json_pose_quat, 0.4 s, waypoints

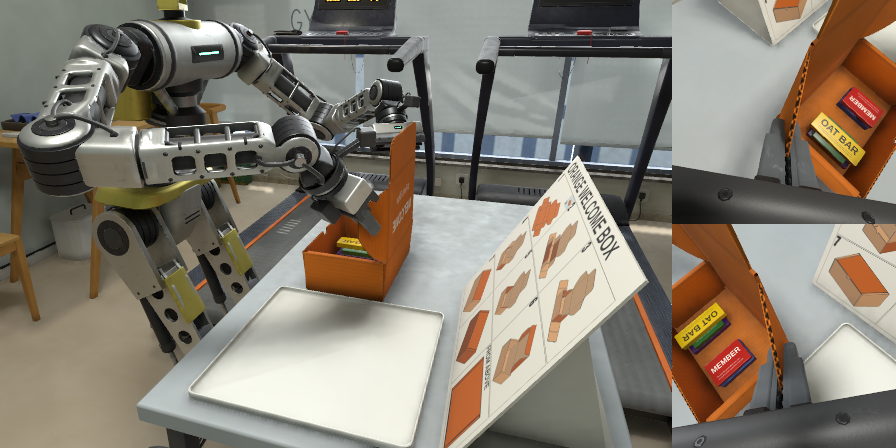R 518 -214 914, 37 56 -74, 84 -55 1, 2. L 520 63 917, 36 -57 -74, -85 -53 0, 2. Base. Camera 706 -935 1219, -30 88 -38, 95 32 -1
{"right": {"position": [0.518, -0.214, 0.914], "rotation": [0.168, -0.821, -0.445, -0.317], "gripper": 0.002}, "left": {"position": [0.520, 0.063, 0.917], "rotation": [0.174, 0.814, -0.452, 0.320], "gripper": 0.002}, "base": [0.000, 0.000, 0.000]}

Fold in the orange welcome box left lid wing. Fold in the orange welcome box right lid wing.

{"right": {"position": [0.504, -0.204, 0.912], "rotation": [0.117, -0.870, -0.327, -0.349], "gripper": 0.000}, "left": {"position": [0.508, 0.054, 0.915], "rotation": [0.127, 0.865, -0.334, 0.351], "gripper": 0.000}, "base": [-0.001, 0.000, 0.000]}
